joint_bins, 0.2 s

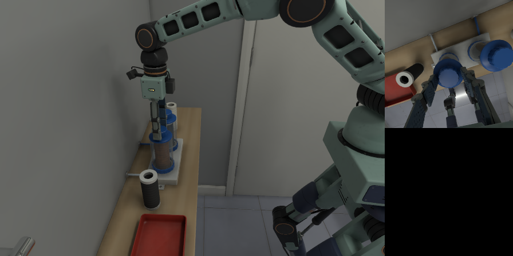R joints -20 48 -35 72 27 68 163, 635 0 197, 1 0 -100, 1 -100 0, 57. Torso joints 383. Base. Camera 434 610 611, 13 -83 -55, -99 -15 0

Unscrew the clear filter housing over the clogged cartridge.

128 128 128 128 128 128 128 33 128 128 128 128
